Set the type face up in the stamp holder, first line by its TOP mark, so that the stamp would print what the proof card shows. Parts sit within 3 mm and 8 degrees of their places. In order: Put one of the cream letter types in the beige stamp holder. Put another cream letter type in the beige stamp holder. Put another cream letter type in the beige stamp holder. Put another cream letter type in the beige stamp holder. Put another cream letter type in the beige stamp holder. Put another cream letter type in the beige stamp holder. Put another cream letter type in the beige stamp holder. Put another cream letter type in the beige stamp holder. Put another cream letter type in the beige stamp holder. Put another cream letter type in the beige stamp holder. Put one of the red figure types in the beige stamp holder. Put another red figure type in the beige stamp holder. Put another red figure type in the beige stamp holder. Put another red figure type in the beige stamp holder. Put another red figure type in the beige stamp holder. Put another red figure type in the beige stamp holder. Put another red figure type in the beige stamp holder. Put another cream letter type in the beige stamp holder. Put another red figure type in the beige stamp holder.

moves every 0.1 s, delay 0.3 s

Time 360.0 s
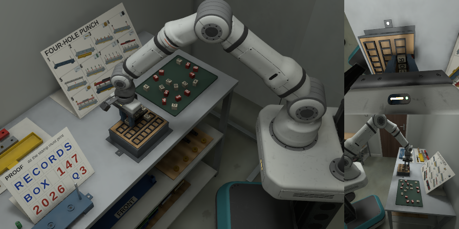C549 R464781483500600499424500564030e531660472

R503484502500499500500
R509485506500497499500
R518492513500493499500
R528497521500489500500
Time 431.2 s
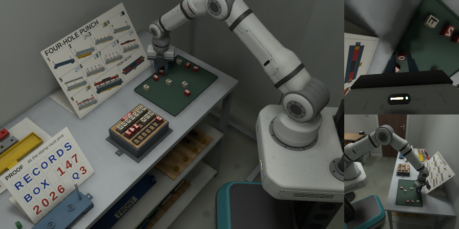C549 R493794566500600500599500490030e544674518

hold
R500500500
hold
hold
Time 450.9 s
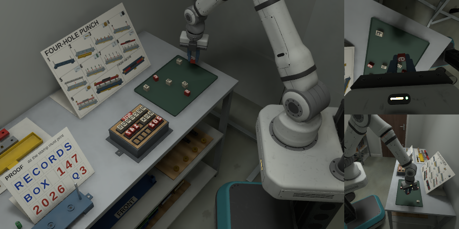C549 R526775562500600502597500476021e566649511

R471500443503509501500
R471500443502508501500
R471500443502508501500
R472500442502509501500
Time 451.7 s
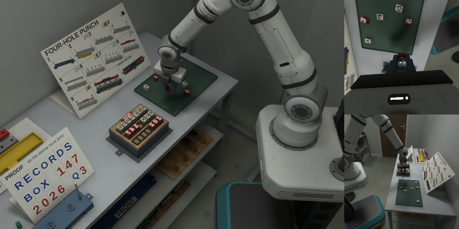C549 R502772513501599511588504453021e554642483

R475500449502507501500
R481501460501506501500
R486502472501505501500
R492506485
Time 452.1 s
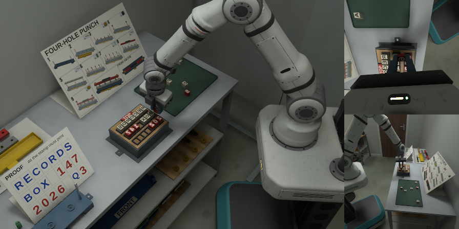C549 R489772488501599515581508442021e548644469

R497511494
R499512499
R500508500
R500503500
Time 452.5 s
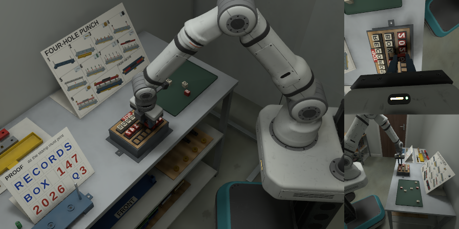C549 R483774475501599517577510437021e543647462

hold
hold
hold
hold
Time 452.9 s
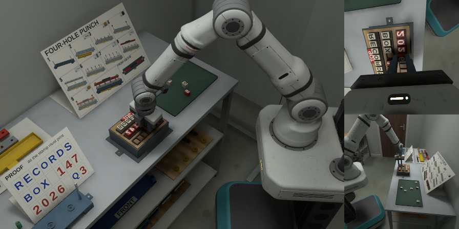C549 R483777475501599517577510437021e541649462

R501501500
R501504500
R501505500
R501503498
R501502497498500501500
R501502499493500501500
R501503501490500500500
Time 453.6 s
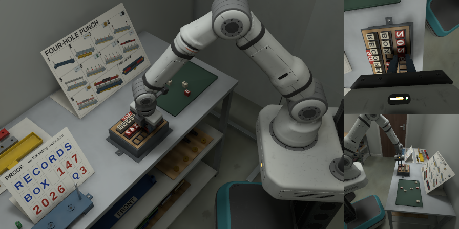C549 R483779475501599517577510437021e541649462

R501504502489500500500
R500504502491500501500
R500502501495500501500
hold
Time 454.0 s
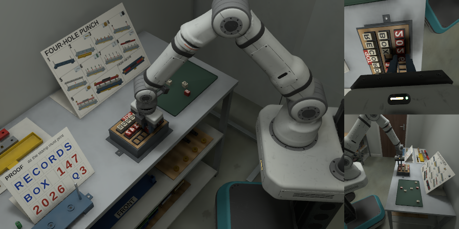C549 R483780474500600508577505436021e541649464

hold
R500500500500500500510
R501500500500500500509
hold
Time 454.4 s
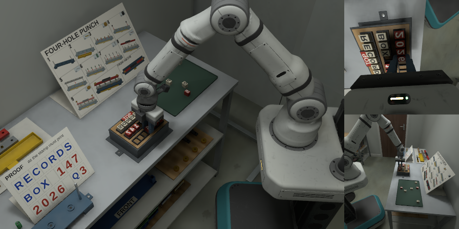C549 R483781475499600500577500436021e540650467

hold
R500498500
R500494500
R500490501
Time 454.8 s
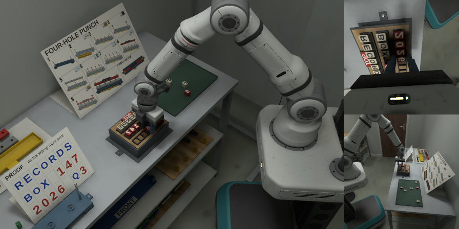C549 R483781475499600500577500436030e540650467

R502487505
R505487511500501499500
R511491523500502499500
R517497535500503500500
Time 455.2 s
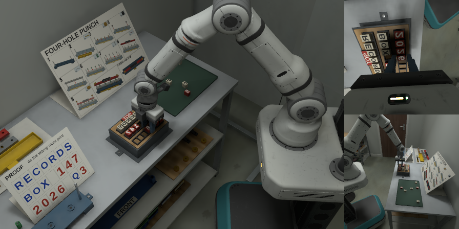C549 R483778475499600500577500436030e542649467

R522500544500503500500
R524500550500504500500
R525501553500504500500
R526503554500504500500
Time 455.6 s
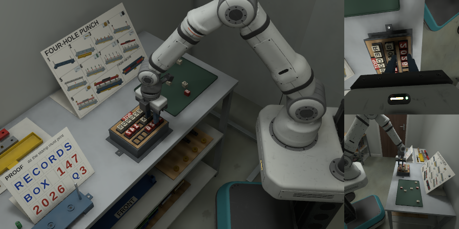C549 R488775484500600500575500434030e546646472

R526508553501504500500
R526512553501504499500
R526515553501504499500
R526516553501504500500
